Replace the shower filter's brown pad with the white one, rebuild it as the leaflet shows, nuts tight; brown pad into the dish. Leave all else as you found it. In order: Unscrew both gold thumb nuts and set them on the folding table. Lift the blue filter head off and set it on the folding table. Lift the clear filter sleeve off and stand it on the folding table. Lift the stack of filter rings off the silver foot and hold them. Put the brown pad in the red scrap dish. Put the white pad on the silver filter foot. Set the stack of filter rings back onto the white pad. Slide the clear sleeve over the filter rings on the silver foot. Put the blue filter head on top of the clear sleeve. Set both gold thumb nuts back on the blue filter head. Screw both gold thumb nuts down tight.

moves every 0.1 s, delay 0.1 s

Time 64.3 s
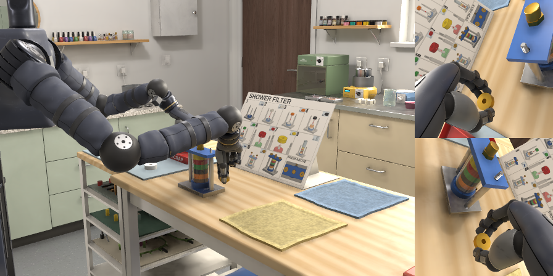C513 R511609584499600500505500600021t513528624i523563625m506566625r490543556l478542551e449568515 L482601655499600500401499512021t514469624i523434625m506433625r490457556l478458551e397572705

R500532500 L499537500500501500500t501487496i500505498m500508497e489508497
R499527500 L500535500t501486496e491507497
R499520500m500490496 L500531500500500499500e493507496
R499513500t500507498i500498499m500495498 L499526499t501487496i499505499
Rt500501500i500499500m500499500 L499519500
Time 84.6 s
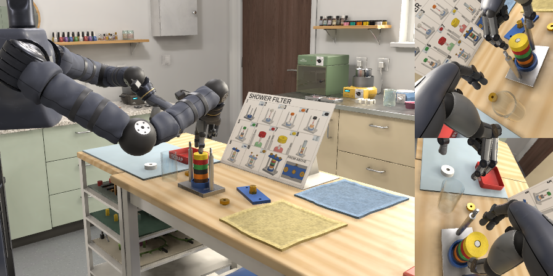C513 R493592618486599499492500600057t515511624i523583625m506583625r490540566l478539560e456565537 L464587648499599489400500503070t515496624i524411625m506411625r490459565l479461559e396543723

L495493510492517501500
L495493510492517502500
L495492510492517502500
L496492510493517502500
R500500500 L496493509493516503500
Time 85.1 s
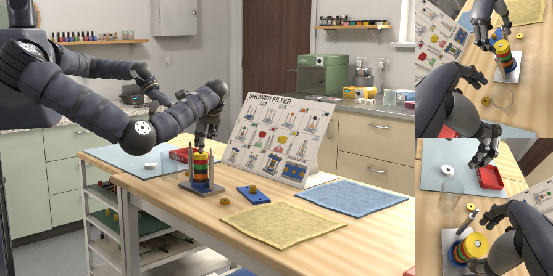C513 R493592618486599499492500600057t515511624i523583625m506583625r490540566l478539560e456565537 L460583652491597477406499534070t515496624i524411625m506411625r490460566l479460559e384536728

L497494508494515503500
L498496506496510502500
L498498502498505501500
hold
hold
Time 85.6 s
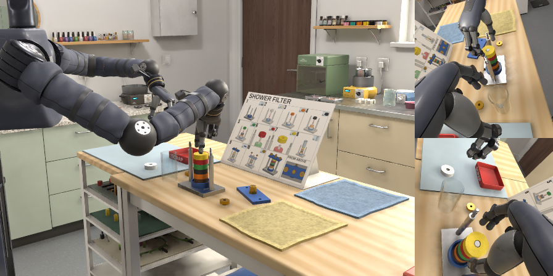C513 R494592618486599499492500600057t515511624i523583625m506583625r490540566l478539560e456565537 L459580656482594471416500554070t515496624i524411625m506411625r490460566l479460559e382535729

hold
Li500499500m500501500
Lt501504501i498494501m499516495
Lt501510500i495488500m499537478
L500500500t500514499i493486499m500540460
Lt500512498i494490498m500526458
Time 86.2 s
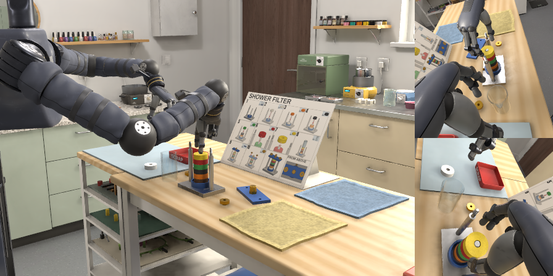C513 R493592618486599499492500600057t515511624i523583625m506583625r490540566l478539560e456565537 L459580656482594471416500554067t515503625i520401626m506440611r490460566l479460559e382535729

Li498496498m500509472
Li498499499m501501490
Lm501500496
Li499499500
hold
hold
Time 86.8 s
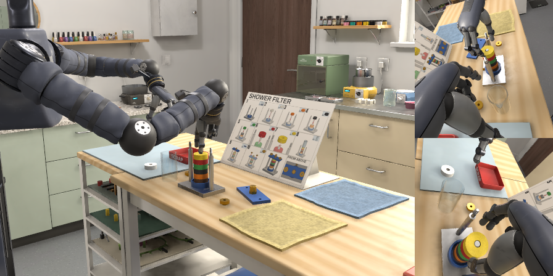C513 R493592618486599499492500600057t515511624i523583625m506583625r490540566l478539560e456565537 L459580656482594471416500554072t515512623i515394623m506456575r490460566l479460559e382535729

hold
R500506500
R501514501
R500523501
R500528500
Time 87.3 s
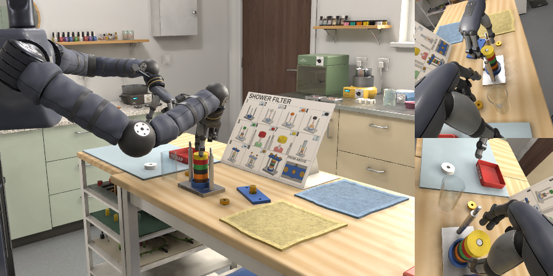C513 R494596618486599499492500600057t515511624i523583625m506583625r490540566l478539560e455566537 L459580656482594471416500554072t515512623i515394624m507456574r490460566l479460559e382535729

R500532500
R500532500
R500526500
R500520500500500499500t500504500i500496500m500496500
R500511500500499499500t500505500i500495500m500495500
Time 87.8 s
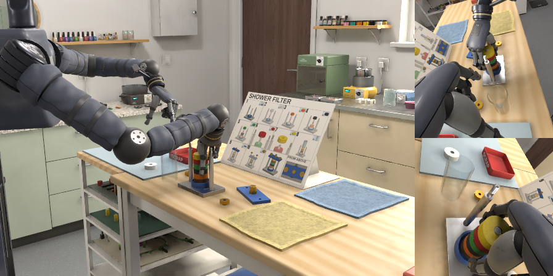C513 R494611618486599499492500600057t515511624i523583625m506583625r490540566l478539560e452571539 L459580656482594471416500554072t515512623i515394624m507456574r490460566l479460559e382535729

Rt500505500i500495500m500495500
Rt500504500i500495500m500495500
Rt500504500i500495500m500495500
Rt500504500i500495500m500495500
Rt500504500i500495500m500495500
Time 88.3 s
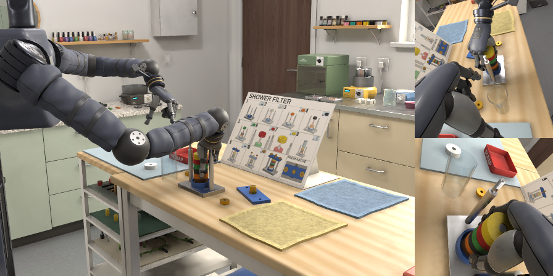C513 R494613618486599499491500600042t515517624i523574625m506574625r490540566l478539560e451571539 L459580656482594471416500554072t515512623i515394624m507456574r490460566l479460559e382535729

Rt500499500i500495500m500499500
Rt500507499i500497500m500497499l501500499
Rt502524495i499491498m500489497r500500498l501501498
Rt503538488i498484496m500483494r500500497l501500497
Rt503530491i499486496m500486495r500500497l501500497
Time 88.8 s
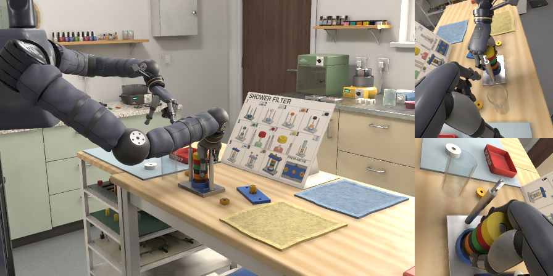C513 R494613618486599499491500600037t515520624i523571626m506572625r490540565l479539559e451571539 L459580656482594471416500554072t515512623i515394624m507456574r490460566l479460559e382535729

R500499500t503530491i498484496m500484495r500500497l501500497
R500491500r500500497
R500481500r500500497l500500498
R500470500t503532490i498483495m499483494r500500497l500500498
R499464500t503533489l500500498
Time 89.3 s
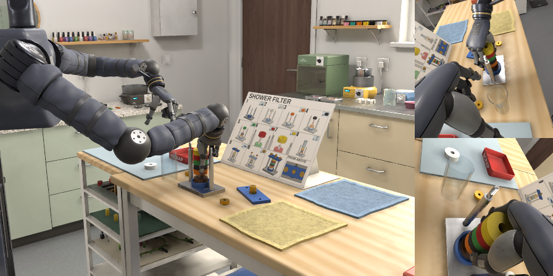C513 R494608618486599499491500600036t515520624i523571626m506571626r490540560l479539555e452570539 L459580656482594471416500554072t515512623i515394624m507456574r490460566l479460559e382535729

R500460500t504537487i498480494m499481493r500501498l500501498
R500460500t504541484i498479493m500480492r500501498l500501498
R500460500i498478493m500479491
R500462500r499501499l500501499e510482499
R501465497
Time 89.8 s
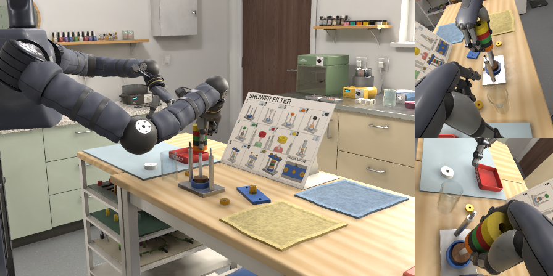C513 R494588618487599499491500600035t515521624i524571625m506571625r490541557l479540552e456564538 L459580656482594471416500554072t515512623i515394624m507456574r490460566l479460559e382535729

R502470492 L501500498t500496501i500504501
R506482482t505541483r500502499l500501499 L507500492499502501500t500488502i500512502
R511493473 L516500483498504502500i500511501
R514501466 L528501472496507503500t500487500i500513500
R515503464 L537502464495510504500t500491500i500512500
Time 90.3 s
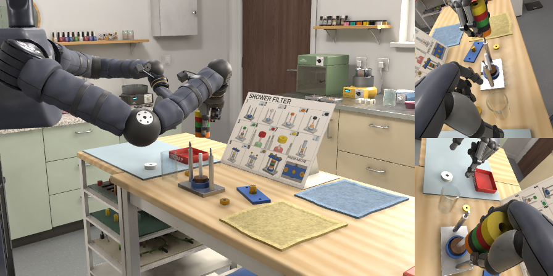C513 R497577610487599499491500600035t515521624i525571625m506571625r490543556l478542551e459558534 L463580651479593470418500557055t515501625i515406625m507456574r490460566l479460559e388536727

R514504464 L541501460495511504500t500491499i500513500e557512469
R514503464 L541500459495511504500t500489500i500512500
R513503464 L540501460495511504500t500489500i500505500
R512503465 L539502460496510504500t500496500
R511502471 L536505464496509503500t500492499i501510499m500500499r500500499l500500499
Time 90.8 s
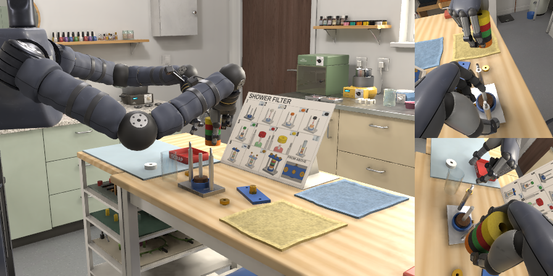C513 R504580591486599499491500600035t515521624i525571625m506571625r490543556l478542551e458557523 L484581630464587467431499573031t515485625i515422625m507456574r490460566l479460559e417543709

R509501479 L530512470497507503500t500499500i500503500m499500500r499500500l500501500
R504500489 L517529482498504502500t500495499i500506499
L507544494t500500501i499497500m500500501r500500501e505517481
R499499501t506541484 L501554500500500499500e498521487
L499553501500500499500e497522487
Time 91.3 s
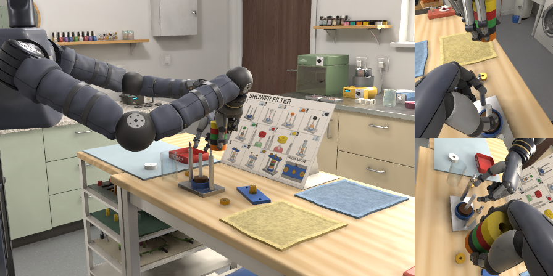C513 R507580583486599499491500600035t515521624i525571625m506571625r490543556l478542551e457556519 L495595619457584467439500579024t515481624i515427625m506456574r490460566l478461559e431549689

L499544500e497519488
L500531500t500500499e498513491
L500516500
L499506500
hold
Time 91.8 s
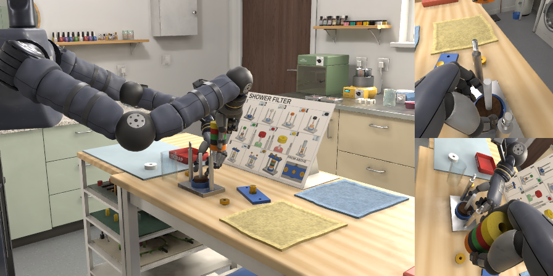C513 R508580583486599499491500600035t516521624i525571625m506571625r490543556l478542551e457557519 L495612619458585467439500579026t515481624i515425625m506456574r490460566l478461559e430558683

hold
L500509500
L499518500t500496500i500503500
L499515500i500504500
Lt500500501i500500501
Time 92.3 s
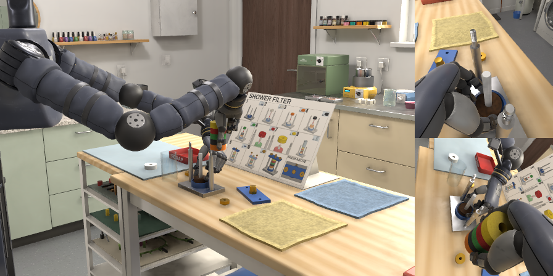C513 R508580583486599499491500600035t516521624i525571625m506571625r490543556l478542551e457557519 L494617619458585467439500579026t515481624i515425625m506456574r490460566l478461559e430559682

Lt500492499i501508499m500500498r500500499l501499499
Lt499491498i501510498m500500497r500500497l501499498
L499501499t499488498i501512498m500500497l501500497
L499498499t499487498i501513498m500500497r500500497l500500497
L499491500t500486498i502513498m500500497r500500497
L499481500t501485497i502515497m500500497r500500497l500499498
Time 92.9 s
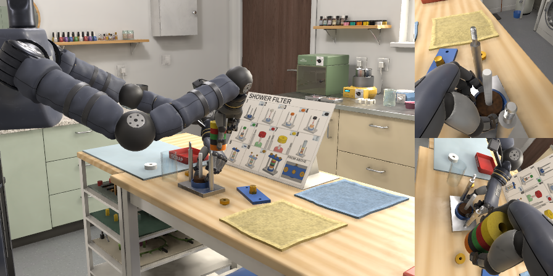C513 R508580583486599499491500600035t516521624i525571625m506571625r490543556l478542551e457557519 L495617619458585467439500579024t515480624i514426625m506456571r490460563l479461557e430560681

L499470500t502485497i503516497m500500497r500500497l500499498
L499464500t501490498i501511498m500500497r500500497l500499498
L499461500m500500497l500499498e502481513
Ri496477492 L499461500m500500497r500499498l500499498
L500460499m500500497l500499498
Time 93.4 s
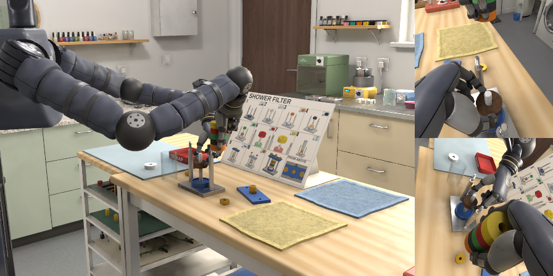C513 R508580583486599499491500600035t516521624i525571625m506571625r490543556l478542551e457556519 L494602619458585468439500579024t514480624i515426625m506456566r490460559l478459553e430554687

L500461500
L499463504500499500500t502490498i502511498m500499499r499499499
L498469509
L496480520500497500500
L494490530500496501500r500499499e486493523
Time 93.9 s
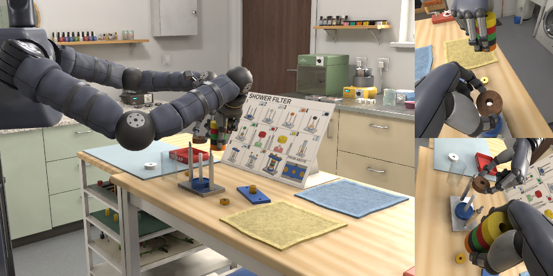C513 R508580583486599499491500600035t516521624i523571625m506571625r490543556l478542551e457556519 L494582621459585467438500578025t515480624i515426625m506455563r490458557l478458551e430545692

L492497537500495501500t500488498i501512498e482496526
L492501538499495500500t500489498i501511498r500499499e481499524
L492504538499495500500
L492506538500494500500
L492510537500493500500
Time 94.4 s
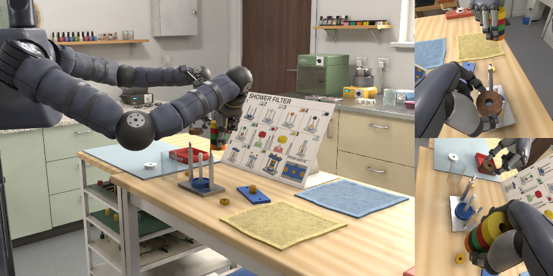C513 R508580583486599499491500600035t516521624i523571625m506571625r490543556l478542551e457556519 L491580639462585463431500572025t515480624i515426625m506455563r490457556l478458551e421544705

L492512536500492500500
L492514536500492500500
L492516535500492500500
L493517534500491500500
Rt503541484i498477493m500480492 L493517534501491501500e479499513
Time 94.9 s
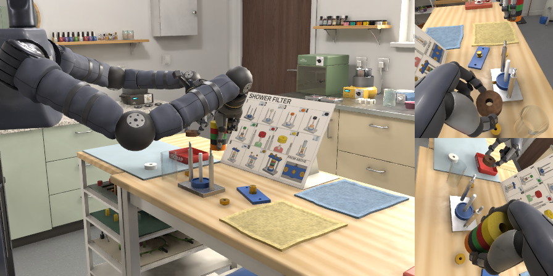C513 R507580583486599499491500600035t516521624i523571625m506571625r490543556l478542551e457557519 L487587658467585458421500562025t515480624i515426625m506455563r490457556l478458551e408546714

L492517534501491501500
L492517535500491500500
L492517535500491499500
L492517534500491500500
L493517534500491500500
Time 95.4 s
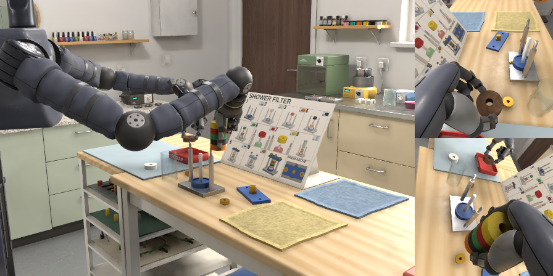C513 R508580583486599499491500600035t515521624i524571625m507571625r490543556l478542551e457557519 L483596676475585454412500548025t515480624i515426625m506455563r490457556l478458551e397547720

L493517534500491500500
L493517533500492500500
L493516531500492500500e489499504
L494515523501494500500
L496513513501496500500
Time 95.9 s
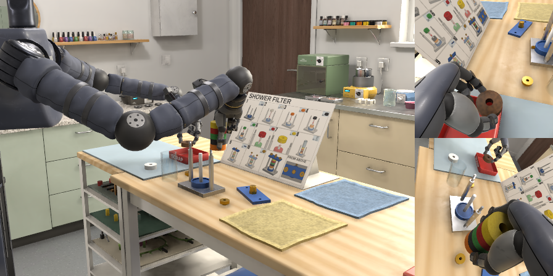C513 R507580583486599499491500600035t515521624i524571625m507571625r490543556l478542551e457556519 L480605694482585450406500533025t515480624i515426625m506455563r490457556l478458551e390548723

L499508504
hold
hold
hold
R499499500
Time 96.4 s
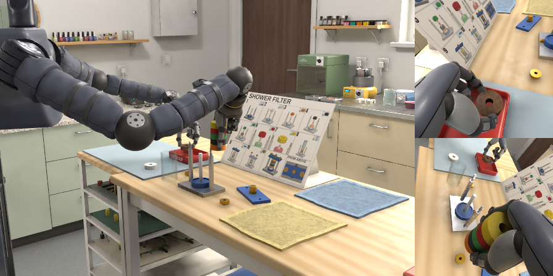C513 R508580583486599499491500600035t515521624i524571625m507571625r490543556l478542551e457556519 L479609697484585450405499530025t515480624i515426625m506455563r490457556l478458551e389549723

hold
L498502501
L496505502
L496510502
L497514501
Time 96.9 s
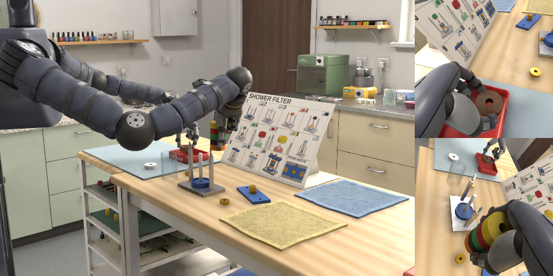C513 R507580583486599499491500600035t515521624i524571625m507571625r490543556l478542551e457556519 L479611698484585450405500530025t515480624i515426625m506455563r490457556l478458551e388549723

L499517500
L500516500
L500515500
L499513500
Rt505541484 L499509500t501495499i501505499
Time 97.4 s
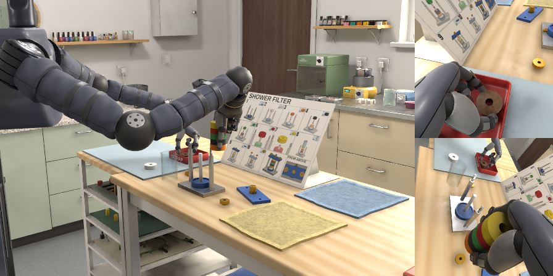C513 R507580583486599499491500600035t515521624i524571625m507571625r490543556l478542551e457556519 L478619698484585450405499530025t515480624i515426625m506455563r490457556l478458551e390553721

Lt500501500i500501500
L500501500500501500500t500501500i500498500
Lt500502500i500497500
L500495499t500503500i500496500
L500484500m500500502r500501501l500501501
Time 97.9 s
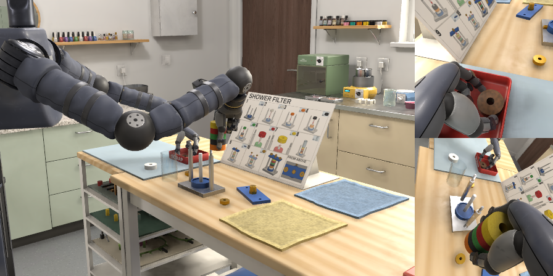C513 R507580583486599499491500600035t516521624i524571625m507571625r490543556l478542551e457556519 L478621698483585450405499531028t515482624i515424625m506455563r490457556l478458551e391555720

L498473499t500503500i500498500m500501505r500502504l500500503
L496464497500502500500m500500506l500501504
L490467492499506500500m500500506r500501507l501503504
L482480485499511500500m500500505l501502504e491489507
L475493479500515500500m500501504r500500504l501501504e491491506
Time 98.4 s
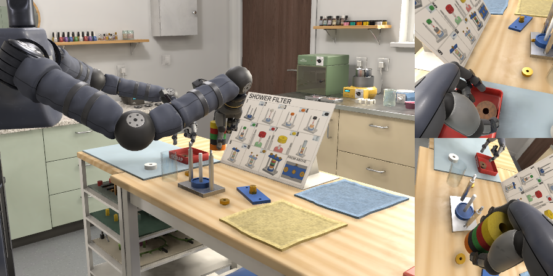C513 R507580583486599499491500600035t516521624i524571625m507571625r490543556l478542551e457556519 L475606696481585451407500536032t515486624i515421625m506455570r490460562l478461556e387549724

L471498476500517500500m500501503r500500502
L469500476499518500500
L469501475499518500500r500500501l500500501
L470501475500518500500
L470502475500518500500
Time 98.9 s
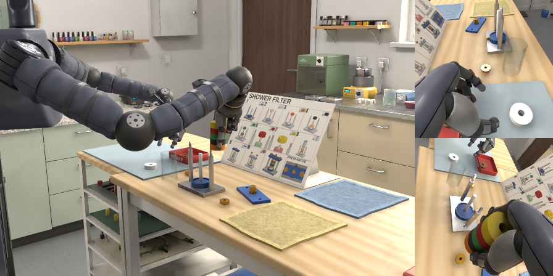C513 R507580583486599499491500600035t516521624i524571625m507571625r490543556l478542551e457557519 L459606683467585459422500563032t515486624i515421625m506457574r490460566l479461559e382546726

L473508478500516501500
L479518483500513501500
L487525489499508500500
L494526495
L499519500
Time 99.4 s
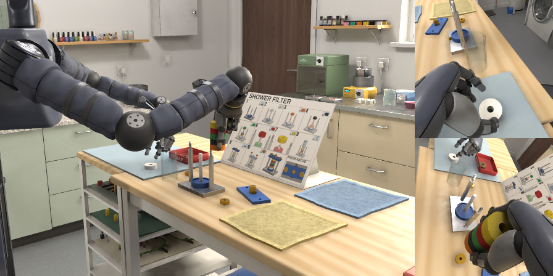C513 R507580583486599499491500600035t516521624i524571625m507571625r490543556l478542551e457557519 L448614675458585467439500579032t515486624i515421625m506457574r490460566l478461560e382550725

L500509500
hold
hold
L499503499
L498507498
